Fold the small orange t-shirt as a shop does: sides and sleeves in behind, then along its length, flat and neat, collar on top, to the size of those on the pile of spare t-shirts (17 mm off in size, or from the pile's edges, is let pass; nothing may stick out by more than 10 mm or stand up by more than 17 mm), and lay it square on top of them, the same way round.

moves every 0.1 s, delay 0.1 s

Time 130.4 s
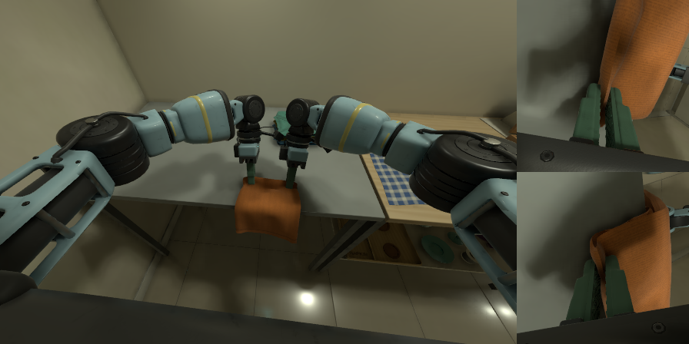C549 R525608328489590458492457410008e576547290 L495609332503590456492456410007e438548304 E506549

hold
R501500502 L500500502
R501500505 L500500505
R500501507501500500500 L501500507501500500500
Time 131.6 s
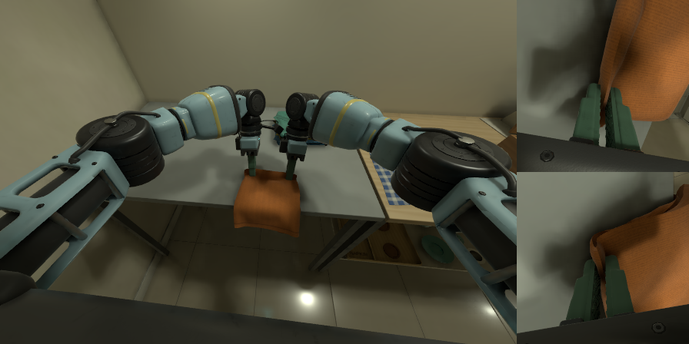C549 R526608337490592462492461408008e569547291 L496609340503592460492461408007e445548303 E506549

R501500511503500500500 L501500510503500499500
R501500510503500500500 L501500510503500499500
R501500510503500500500 L501500510503500500500
R501500510503500499500 L501500510503500500500
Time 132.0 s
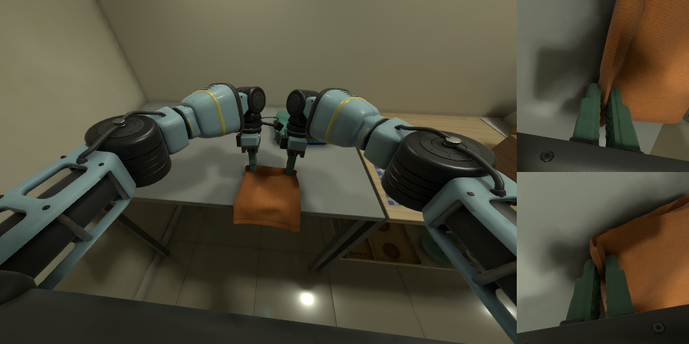C549 R526608342490593465492465407008e565547292 L496609345504593464492465407007e449548303 E506549

R501500510503500499500 L501500510503500500500
R500500508 L501500508
R500500506502500500500 L501500506502500500500
R500500503
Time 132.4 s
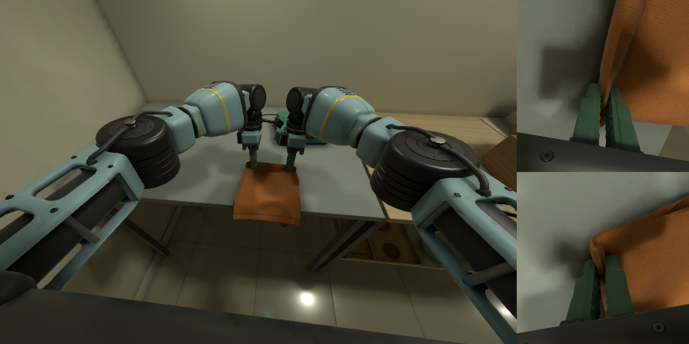C549 R527608346490594468492468406008e560547291 L497609349504594467492468406007e454547302 E506549

hold
hold
hold
hold
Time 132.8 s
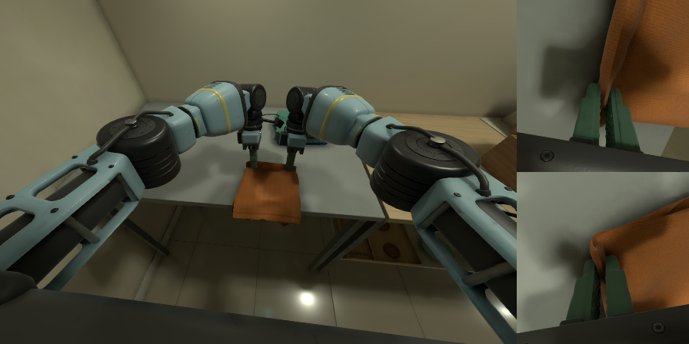C549 R527607346490595470492469405008e560547291 L497609349504595468492469405007e454547302 E506549

hold
R500500500500500500510 L500500500500500500510
hold
L500500501
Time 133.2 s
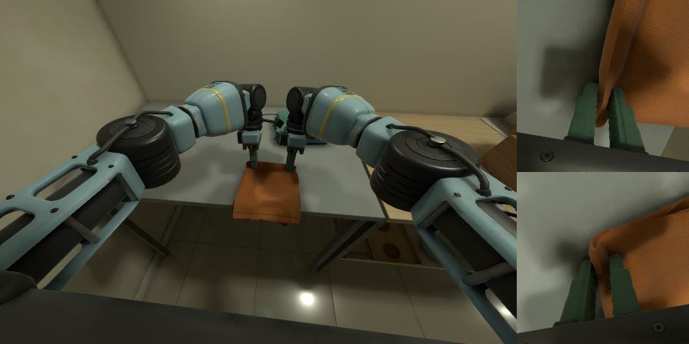C549 R527607346490595470492469405015e560547291 L497609349504595468492469405013e454547302 E506549

R500500501
R500500501500500500510 L500500500500500500510
R500500501 L500500501
R500499502501500500500 L501499502501500500503
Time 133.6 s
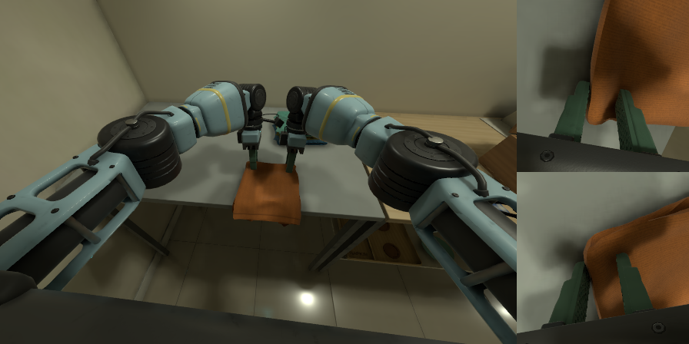C549 R527607346490595470492469405028e559547291 L497609350504595468492469405027e454547302 E506549

R500499505504500500500 L501498505503500499500
R501498508506501499500 L501497508506500499500
R501497510509500499500 L501497510509500499500
R501495512511500499504e520488500 L501496512512500499500e481489504
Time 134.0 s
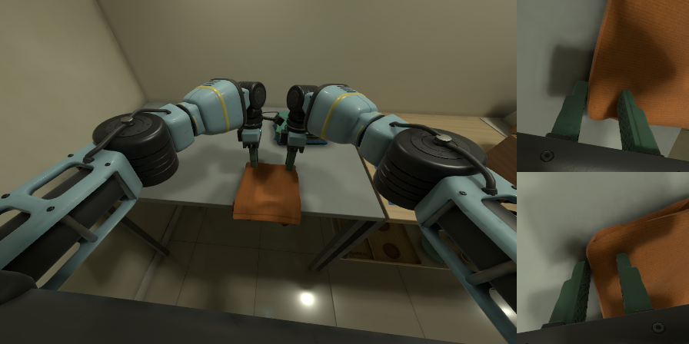C549 R527607348491596474491474404028e561546292 L497608352505596473491473404030e453547302 E506549

R501492512512500499500 L501493512512500499500
R501490510512500499506 L501490510512500499504
R500489505512500499500 L500489505512500499500
R500488501513500499504 L499487501512500499508
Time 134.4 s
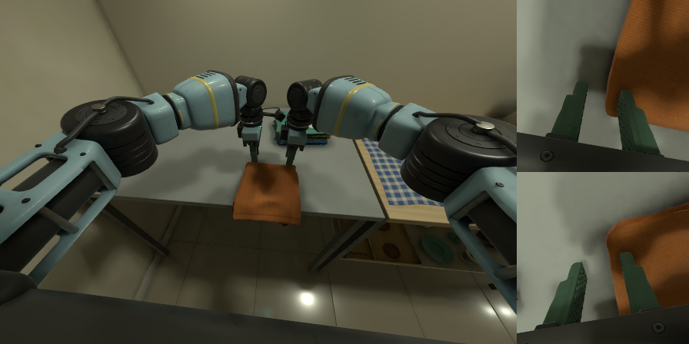C549 R527603354493600494491493401035e569541291 L497605357506600492491493401034e445542304 E506549

R499486496512500499500 L498487496512500499500
R499486493511500500503 L498486494512500499503
R499488493510500500500e521484494 L499488492511500498500
R499490492510500499500 L499490492509500499500e480488497
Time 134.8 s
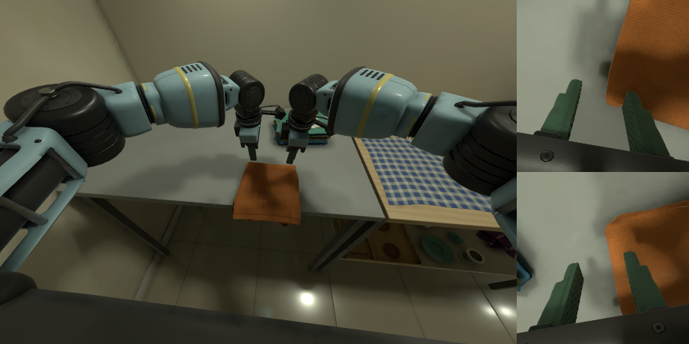C549 R527598352494599512491511401042e581535290 L497599355508599511491511401041e433536304 E506549

R498491491509500499500 L498492492508500499500e483489497
R499492491508500499505 L499491491508500499505e485490497
R499493490507500500500 L498493489508500499500e486490497
R498493489508499500500 L498493489508500499500
